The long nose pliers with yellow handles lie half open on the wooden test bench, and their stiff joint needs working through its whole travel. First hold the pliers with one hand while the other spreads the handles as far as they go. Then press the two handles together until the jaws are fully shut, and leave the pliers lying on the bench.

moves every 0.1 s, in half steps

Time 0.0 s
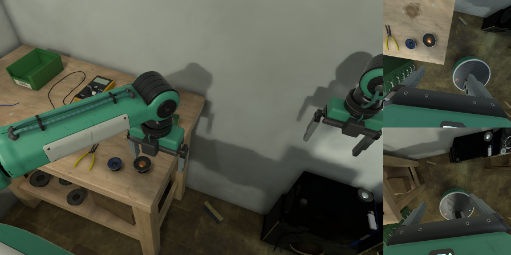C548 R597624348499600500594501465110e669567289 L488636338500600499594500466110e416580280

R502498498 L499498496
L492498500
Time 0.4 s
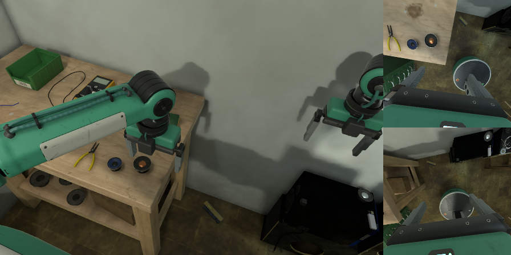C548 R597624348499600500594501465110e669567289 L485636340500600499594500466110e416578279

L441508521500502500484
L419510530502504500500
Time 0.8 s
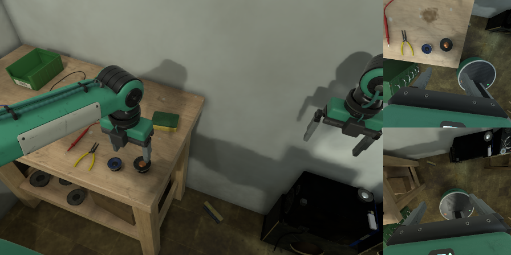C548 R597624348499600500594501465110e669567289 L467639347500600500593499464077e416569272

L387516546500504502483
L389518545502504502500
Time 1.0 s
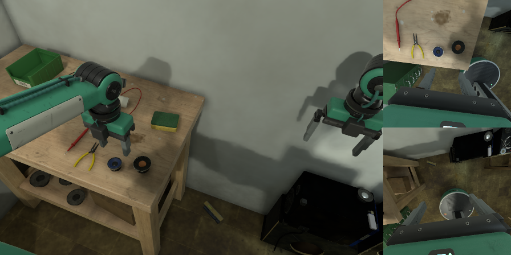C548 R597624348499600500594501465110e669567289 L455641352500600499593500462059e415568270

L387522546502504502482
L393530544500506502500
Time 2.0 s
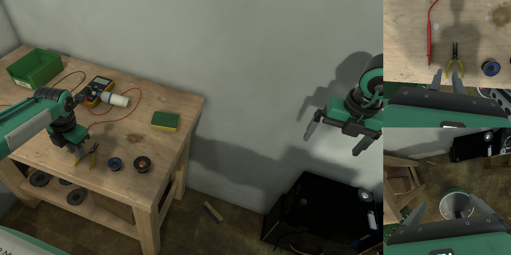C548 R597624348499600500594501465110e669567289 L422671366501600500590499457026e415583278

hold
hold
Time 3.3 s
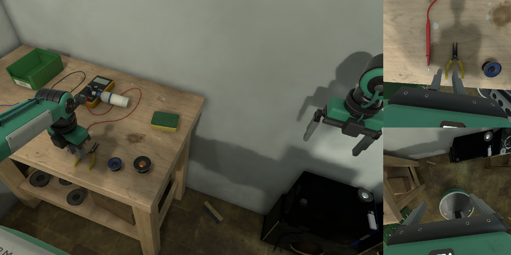C548 R597624348499600500594501465110e669567289 L422671366500600500590500457026e415583279

L502508498
L502508498
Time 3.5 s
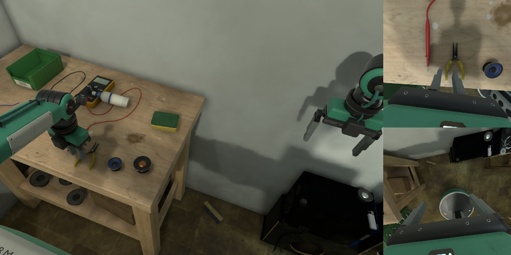C548 R597624348499600500594501465110e669567289 L422672366500600500590500457026e415584279

L503508497
L503508497
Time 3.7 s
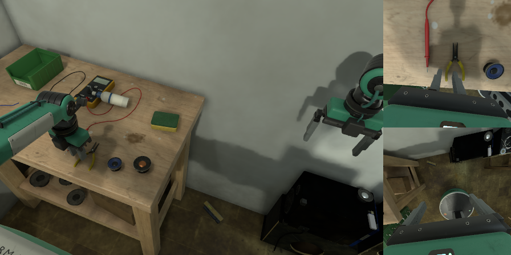C548 R597624348499600500594501465110e669567289 L422673366500600500590500457026e415584279

L503508497
L501510496
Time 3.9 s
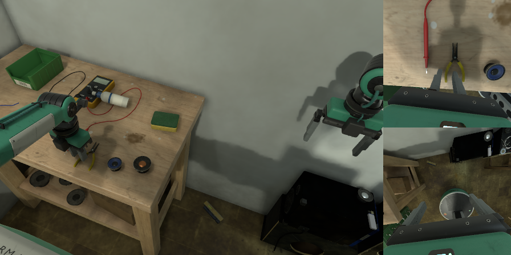C548 R597624348499600500594501465110e669567289 L423675366500600500590500457026e415585279

L501508496
L502508498
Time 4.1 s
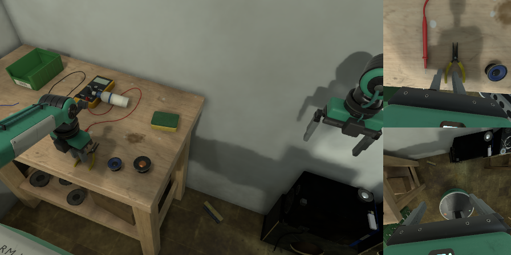C548 R597624348499600500594501465110e669567289 L423676366500600500590500457026e415585280

L502508498
L500508498
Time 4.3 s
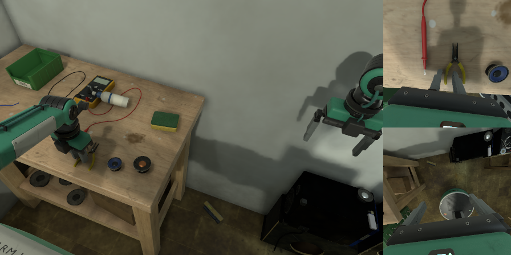C548 R597624348499600500594501465110e669567289 L423677366500600500590500457026e415586280

L500506498
L502506498
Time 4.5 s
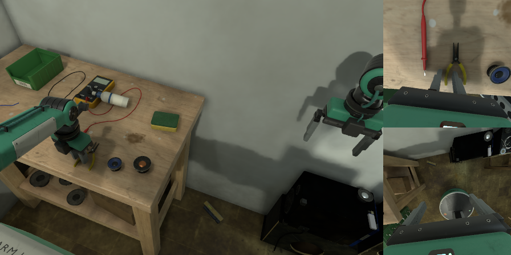C548 R597624348499600500594501465110e669567289 L423678366500600500590500457026e415586280

L502498498
hold
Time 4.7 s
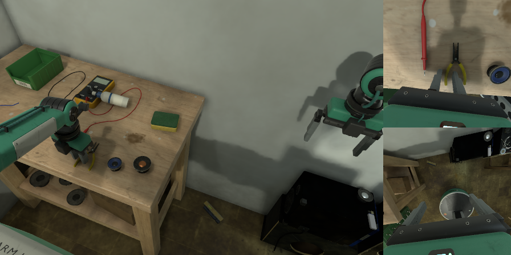C548 R597624348499600500594501465110e669567289 L423678366500600500590500457026e415586280

hold
hold
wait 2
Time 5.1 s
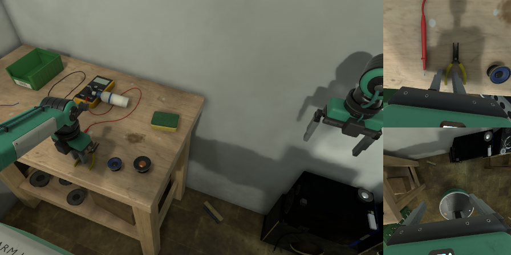C548 R597624348499600500594501465110e669567289 L423678366500600500590500457026e415586280

L502496498500498500474
hold
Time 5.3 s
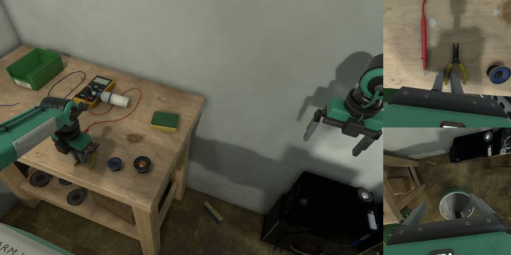C548 R597624348499600500594501465110e669567289 L423678366500600500591500458008e415586280

hold
hold
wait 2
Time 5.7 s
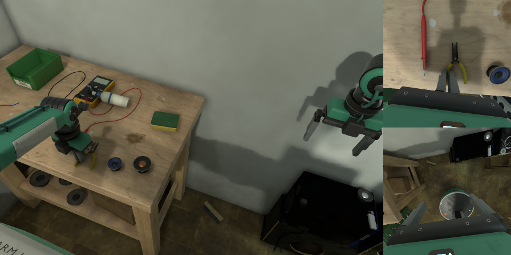C548 R597624348499600500594501465110e669567289 L423678366500600500591500458006e415586280

R486500491502498502500 L502480498
R470500484506496501493 L502462498
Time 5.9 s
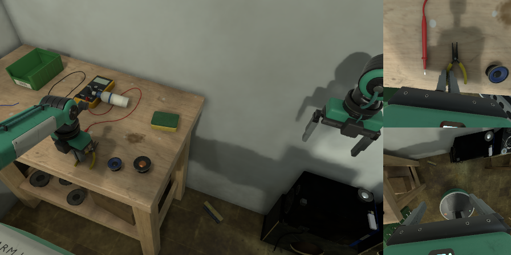C548 R595624348499600501594501466110e669567289 L423676366500600500591500458006e415586280

R452502478517486502500 L507436494
R439502477528478506481 L516416490500498500500
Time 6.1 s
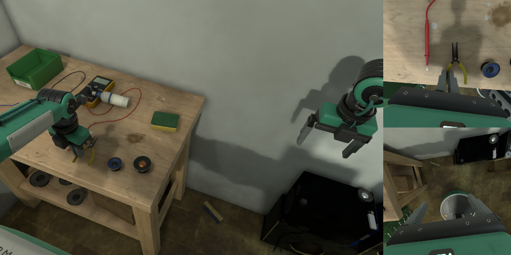C548 R590624346498600508596504472093e668566289 L423669366500600500591500458006e415583278

R433502476534472507500 L540400485500490500500
R429502477541468507487 L565396477500478500500
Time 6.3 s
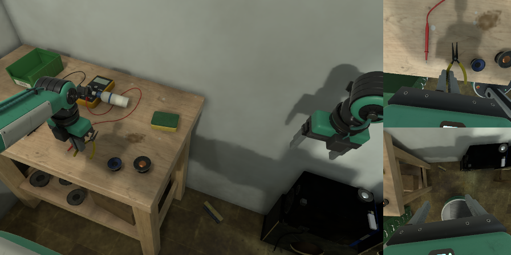C548 R582625344494598520598509483080e667566289 L428658364500600500593500463006e414578276

R427502475543466509500 L588414470500470500500
R424500474543464509486 L607432464500464498500
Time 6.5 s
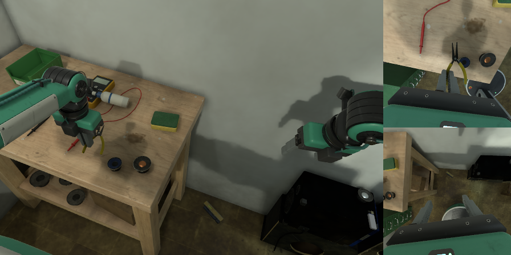C548 R574625341488593535599514497067e667565289 L438650361499600501597501474006e415574273

R424500474543464509500 L618454459500462498500
R423500474543466509487 L624468458500462498500
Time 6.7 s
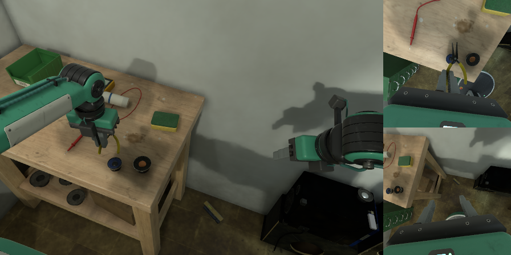C548 R566625339480586547598516512053e666565289 L450646357500600501599501488006e415572272

R420500473543466509500 L628474457500462498500
R421498475543464509486 L626476460500462498500
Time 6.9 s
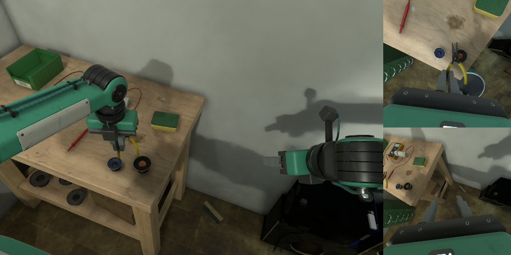C548 R558625336472578556595515527040e664565290 L463643353499600501600500502006e415573274

R421500477543464509500 L626476460498462498500
R422502481541466509490 L624476460498464498500
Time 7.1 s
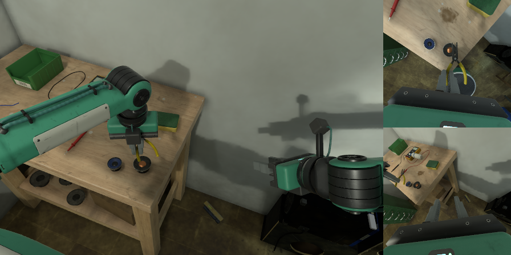C548 R550626334462568563590513541027e661567292 L476641349499600500599501515006e415579278

R429504485537470508500 L611480463500466498500
R437502492534474507500e472536521 L595482467500470498500e530676581
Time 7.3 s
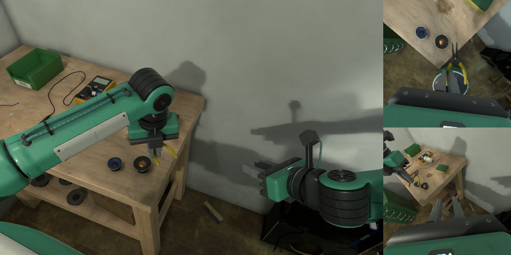C548 R542626333454558567585509551026e658571294 L487639345500600500596500527006e416594285

R440504497532476505500 L586482471500474498500e549648581
R435510504530476506500 L588480470500478500500e555592580
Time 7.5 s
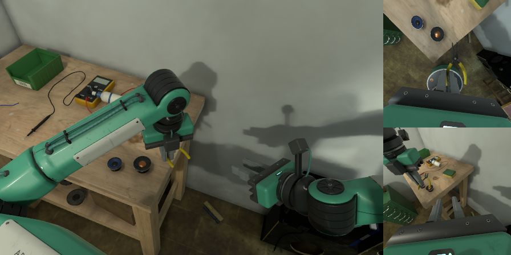C548 R535627333447550568580504559026e655575296 L496637343500600500594500535006e421610293

R433516513526478506500 L586482471500480500500e553548574
R449516520515488505500 L567484479500488500500e539514555
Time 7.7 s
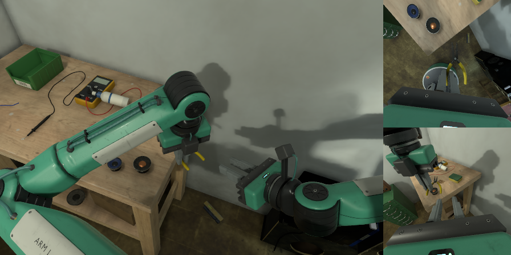C548 R529629335441543568576501565026e651580299 L504635340500600500591500541006e426615301

R467514518 L544490484e524502534
R484506510 L522494489e507498515
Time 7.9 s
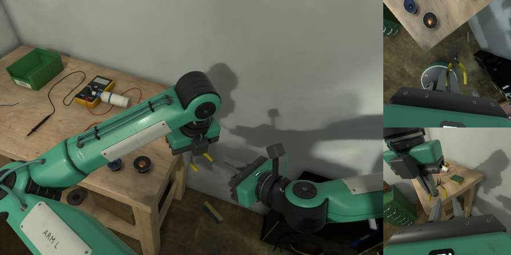C548 R526631338440542568576500566026e648583300 L508635339500600500591500542006e429615305

hold
hold
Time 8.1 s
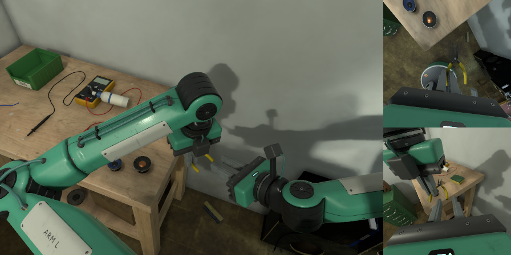C548 R525631338440542568576500566026e647584300 L508635339500600500591500542006e430615306

hold
hold
hold
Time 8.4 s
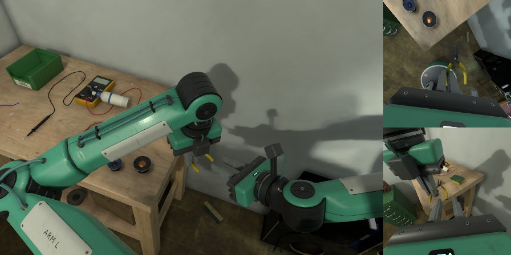C548 R526631338441542568576500565026e648584300 L508635339500600500591500542006e430615306

hold
R503496495 L499500496
hold
